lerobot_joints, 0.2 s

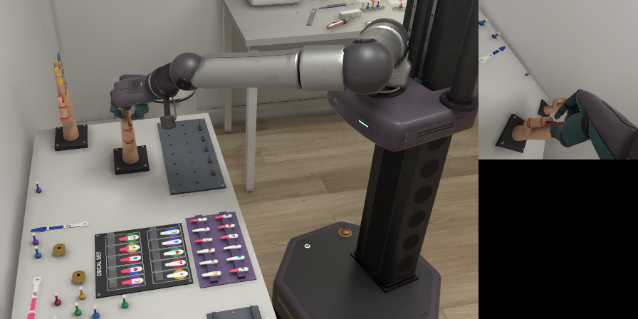R joints -44 74 -79 92 56 23 -18, 645 -153 939, -5 -55 -83, 91 -38 19, 5, tips 15 33 124, 16 62 125, 7 43 72, -10 40 63, -22 39 58. Torso joints 654. Base. Camera 922 966 1629, -37 -72 -58, -90 44 1
{"j1.pos": -44.0, "j2.pos": 73.9, "j3.pos": -78.9, "j4.pos": 92.0, "j5.pos": 56.4, "j6.pos": 23.2, "j7.pos": -17.7, "grip.pos": 5, "thumb_x.pos": 14.8, "thumb_y.pos": 32.6, "thumb_z.pos": 124.0, "index_x.pos": 15.7, "index_y.pos": 61.7, "index_z.pos": 125.5, "middle_x.pos": 6.5, "middle_y.pos": 42.5, "middle_z.pos": 72.2, "ring_x.pos": -9.6, "ring_y.pos": 40.2, "ring_z.pos": 63.0, "little_x.pos": -21.7, "little_y.pos": 39.3, "little_z.pos": 58.3, "t1.pos": 654.3, "forward.pos": 0.0, "left.pos": 0.0, "turn_left.pos": 0.0}

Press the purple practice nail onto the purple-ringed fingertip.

{"j1.pos": -43.9, "j2.pos": 73.7, "j3.pos": -79.0, "j4.pos": 91.9, "j5.pos": 56.2, "j6.pos": 23.4, "j7.pos": -17.8, "grip.pos": 4, "thumb_x.pos": 14.8, "thumb_y.pos": 32.7, "thumb_z.pos": 124.0, "index_x.pos": 15.2, "index_y.pos": 62.0, "index_z.pos": 125.2, "middle_x.pos": 6.5, "middle_y.pos": 43.5, "middle_z.pos": 74.2, "ring_x.pos": -9.6, "ring_y.pos": 40.2, "ring_z.pos": 65.0, "little_x.pos": -20.7, "little_y.pos": 39.3, "little_z.pos": 59.3, "t1.pos": 654.3, "forward.pos": 0.0, "left.pos": 0.0, "turn_left.pos": 0.0}
